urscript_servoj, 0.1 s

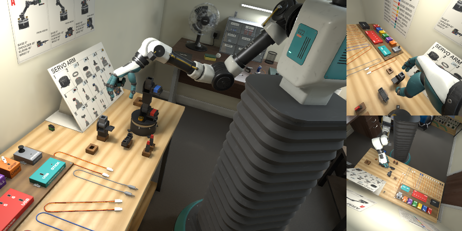R joints 25 10 88 26 -72 6, 586 -236 228, 4 31 -95, 100 0 4, 57, tips 15 11 124, 23 83 126, 7 82 125, -10 40 66, -21 39 60. Torso joints 450. Base. Camera 685 666 758, -29 -79 -55, -96 23 17
servoj([0.4390, 0.1814, 1.5283, 0.4482, -1.2647, 0.1050])
rq_move(103)
set_thumb([0.015, 0.011, 0.124])
set_index([0.023, 0.083, 0.126])
set_middle([0.007, 0.082, 0.125])
set_ring([-0.010, 0.040, 0.066])
set_little([-0.021, 0.039, 0.060])
set_torso([0.450])
set_base([0.000, 0.000, 0.0000])

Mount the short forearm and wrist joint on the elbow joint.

servoj([0.4884, 0.1177, 1.3905, 0.2822, -1.1543, 0.2474])
rq_move(104)
set_little([-0.022, 0.039, 0.059])
set_base([0.000, 0.000, -0.0005])
